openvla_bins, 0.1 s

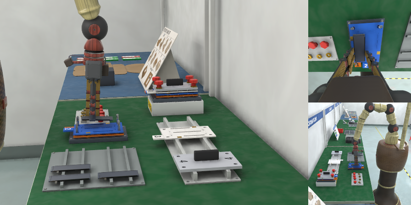R -201 34 1680, -6 96 26, 10 26 -96, 37. Base. Camera 1277, -2 -97 -22

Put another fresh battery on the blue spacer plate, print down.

128 131 129 128 128 128 57 128 128 128
